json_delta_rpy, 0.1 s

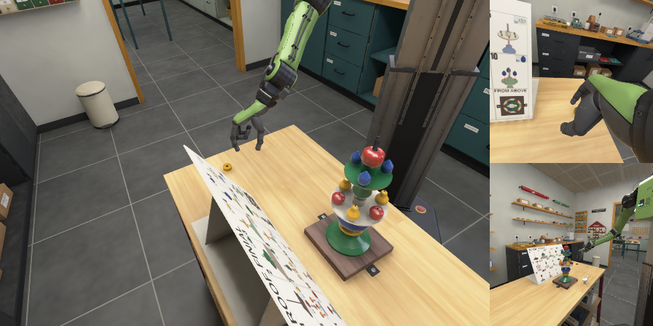R 374 -521 880, 35 10 -93, 33 -94 3, 29, tips 16 16 124, 15 77 125, 6 43 74, -10 40 66. Camera 975 -286 1403, -68 -28 -67, -31 95 -8

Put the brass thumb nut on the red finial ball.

{"arm": {"position": {"x": -12.2, "y": -18.1, "z": -9.9}, "rotation": {"roll": 0.6, "pitch": -0.3, "yaw": -2.4}, "grip": 0.31}}
